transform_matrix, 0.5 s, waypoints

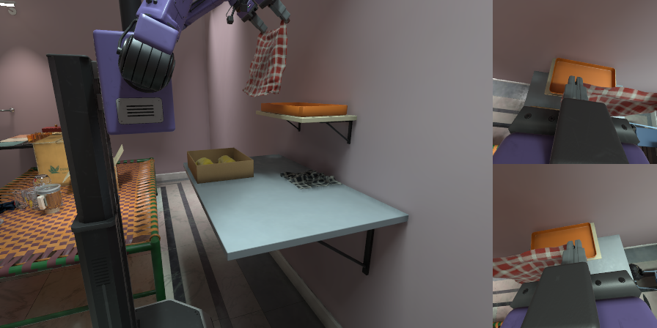R 575 48 1462, 77 -3 -64, -3 -100 1, 3. L 583 253 1463, 77 -3 -64, -4 -100 0, 2. Base. Camera 43 -902 1191, 35 90 -26, 93 -37 -1
right matrix: 0.640 -0.032 0.768 0.575 -0.016 -0.999 -0.029 0.048 0.768 0.006 -0.640 1.462; gripper: 0.003
left matrix: 0.641 -0.036 0.766 0.583 -0.022 -0.999 -0.029 0.253 0.767 0.001 -0.642 1.463; gripper: 0.002
base: 0.000 0.000 0.000

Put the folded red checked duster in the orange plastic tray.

right matrix: 0.641 -0.032 0.767 0.576 -0.016 -0.999 -0.029 0.048 0.768 0.006 -0.641 1.462; gripper: 0.006
left matrix: 0.642 -0.037 0.766 0.584 -0.023 -0.999 -0.029 0.253 0.767 0.001 -0.642 1.463; gripper: 0.000
base: 0.115 0.000 0.001
